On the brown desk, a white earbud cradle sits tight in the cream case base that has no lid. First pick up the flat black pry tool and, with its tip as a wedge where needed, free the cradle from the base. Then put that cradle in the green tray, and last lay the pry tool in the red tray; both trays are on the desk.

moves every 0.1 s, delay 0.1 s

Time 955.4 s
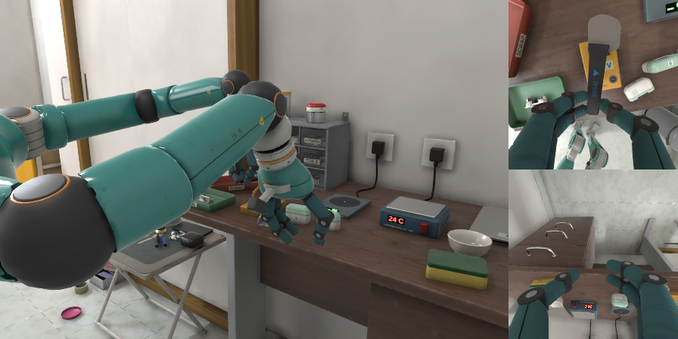C515 R521567397531592525421510560038t500472645i512527646m488527647e460534322 L492568488505599509560504420013t500516645i512485646m488485646e427525516

L481500548500509502500
L481501548500509502500
L482502548499509501500
L482502548499510501500
L481502548500510501500
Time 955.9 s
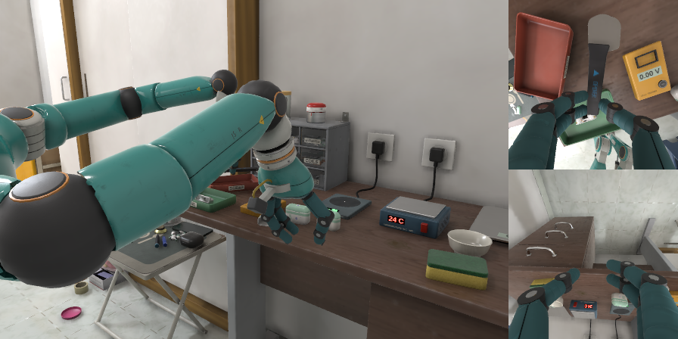C515 R521567397531592526421510560038t500472645i512527646m488527647e460533322 L482568514504600506544504410013t500516645i512485646m488485646e410524529

L482503547500509501500
L484505542500507500500
L487508535500504500500
L489511528
L491512523
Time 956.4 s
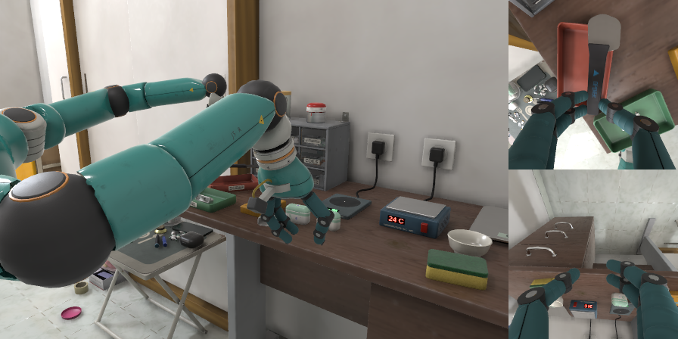C515 R521567397531592526421510560038t500472645i512527646m488527647e460533322 L473571536504600505532503405013t500516645i512485646m488485646e398523535

L495508513501500500500
L498503504
hold
hold
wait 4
L500509499
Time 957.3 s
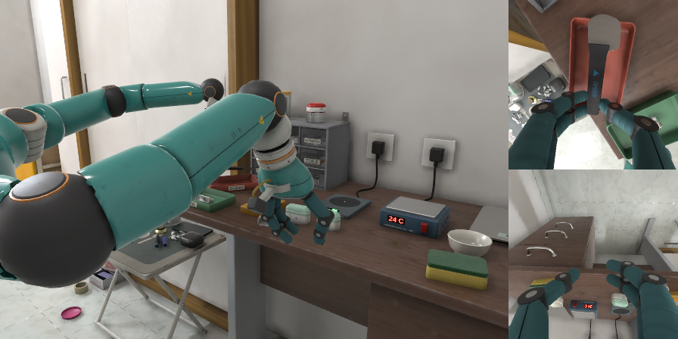C515 R521567397531592525421510560038t500472645i512527646m488527647e460533322 L471574541504600506532504405013t500516645i512485646m488485646e395523536

L499518499499501500500
L498522499
L499520499
L500515499e500500500
L500510500
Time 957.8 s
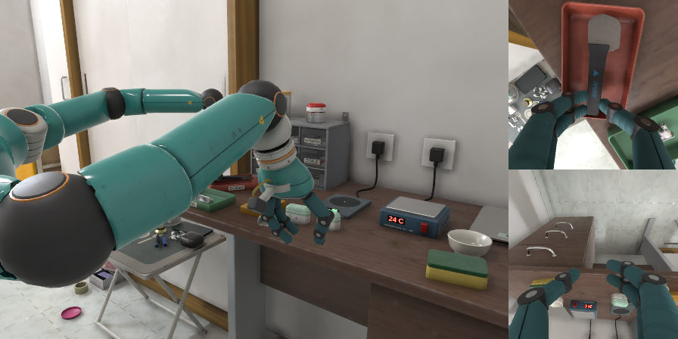C515 R521567397531592525421510560038t500472645i512527646m488527647e460533322 L471582541504600505531504405013t500516645i512485646m488485646e394525536

L500506500
L499506500
hold
L500501500
hold
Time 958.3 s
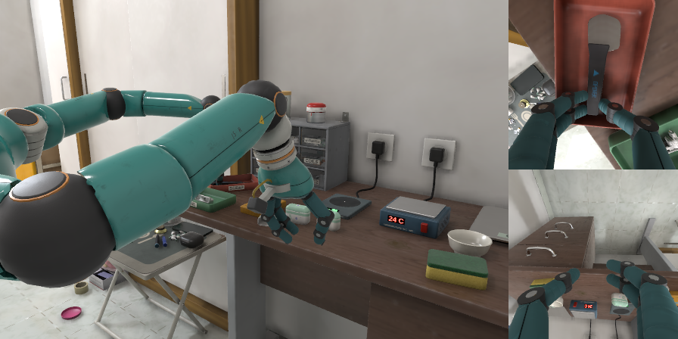C515 R521567397531592525421510560038t500472645i512527646m488527647e460533322 L471587541504600505531503405013t500516645i512485646m488485646e394525536

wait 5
L500501500t500481491i500517493m500515493
Lt500493498i500506498m500505498
Lt500501500i500499500m500499500
Lt500502500i500498500m500498500
Lt500503500i500497500m500497500
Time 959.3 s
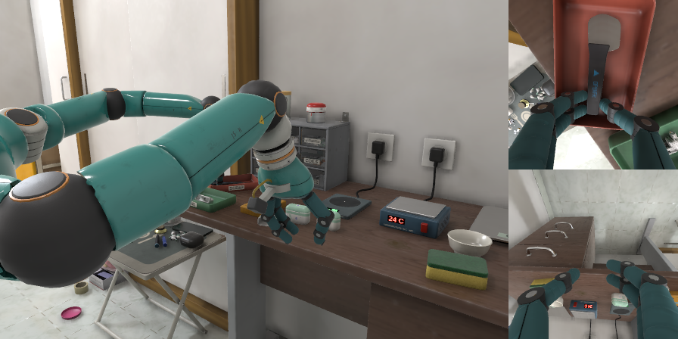C515 R521567397531592525421510560038t500472645i512527646m488527647e460533322 L471587541504600505531503405017t500518645i512484647m488484646e394525537

Lt500503500i500496500m500496500
Lt500506500i500494500m500494500
Lt500504500
Lt500503500
hold
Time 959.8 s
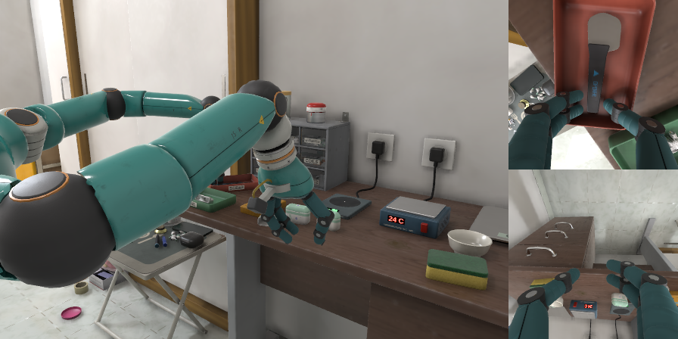C515 R521567397531592525421510560038t500472645i512527646m488527647e460533322 L471587541504600505531503405030t500524645i512477647m488477646e394525537

L500498500
L500489500
L500478500
L499473499
L497474497501500499500t500502500i500498500m500498500
L491473492501500496500
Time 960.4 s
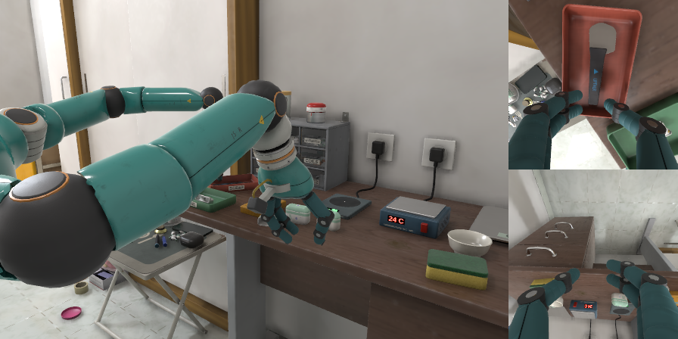C515 R521567397531592525421510560038t500472645i512527646m488527647e460533322 L471579540504600505531503405030t500524645i512477647m488477646e394523536

L485472486502499493500t500504500i500496500m500496500
L479472480502498490500
L475473475502498489500t500504500i500496500m500496500
L473474473502498488500t500504500i500496500m500496500
L473473473503498487500t500504500i500496500m500496500
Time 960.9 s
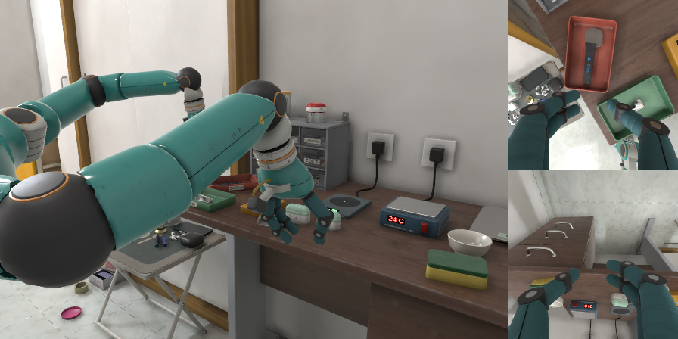C515 R521567397531592525421510560038t500472645i512527646m488527647e460533322 L462564532518598510534503406039t500529645i512472647m488473646e378515538

L473473473503498488500t500504500i500496500m500496500
L475475475502499489500m500497500e464490494
L484485485501499493500
L495496495
hold
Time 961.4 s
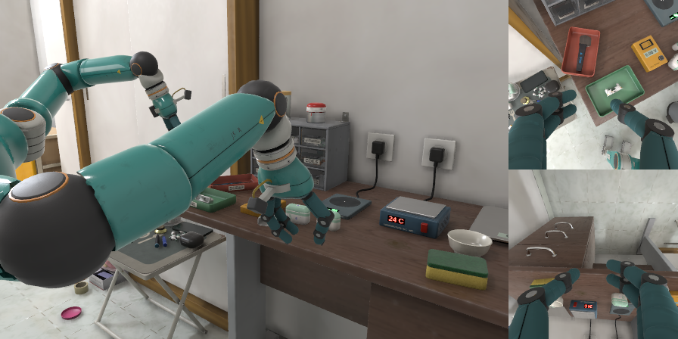C515 R520567396531592526421510560038t500472645i512527646m488527647e460533322 L450551520538591516537501407049t500533645i512468647m488468646e358508536

hold
hold
hold
hold
hold
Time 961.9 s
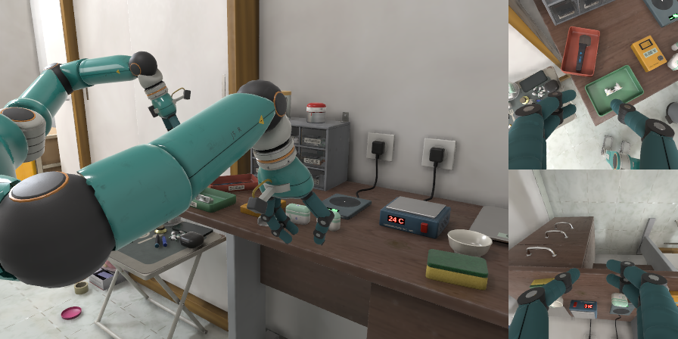C515 R520567397531592525421510560038t500472645i512527646m488527647e460533322 L450551519538591516537500407049t500534645i512467647m488468646e358508536

hold
hold
hold
hold
hold
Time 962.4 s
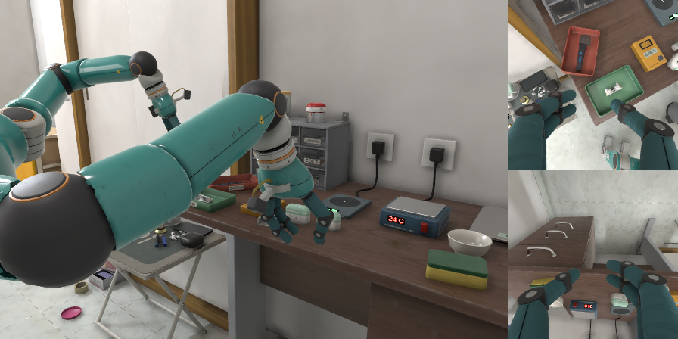C515 R521567397531592525421510560038t500472645i512527646m488527647e460533322 L450551519538591515537500407049t500534645i512467647m488468646e358508536

done
